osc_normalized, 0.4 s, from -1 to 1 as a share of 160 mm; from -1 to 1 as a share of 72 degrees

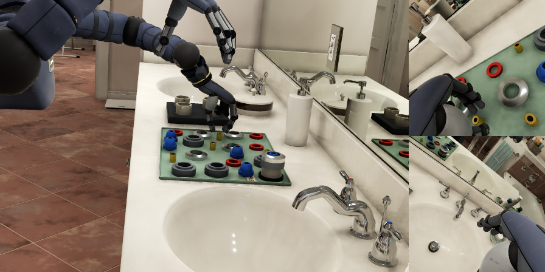R 390 -420 335, 0 0 -100, 98 -20 0, 96, tips 15 -12 123, 21 106 124, 4 106 125, -13 107 122, -28 104 102. L 575 89 48, 0 0 -100, -100 -5 0, 22, tips 15 -29 125, 23 -66 125, 6 -65 125, -10 -40 66, -22 -39 59. Base. Camera 202 -1426 497, 21 93 -29, 98 -19 8

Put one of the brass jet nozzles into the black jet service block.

[0.000, 0.000, 0.000, 0.000, 0.000, 0.000, -1.00, 0.000, 0.000, 0.000, 0.000, 0.000, 0.000, 0.000, 0.000, 0.000, 0.000, 0.000, 0.000, 0.000, 0.000, 0.000, 0.045, 0.113, -0.008, 0.003, 0.001, 0.296, 0.54, 0.000, 0.000, 0.000, 0.000, 0.000, 0.000, 0.000, 0.000, 0.000, 0.000, 0.000, 0.000, 0.000, 0.000, 0.000, 0.000, 0.000, 0.000]
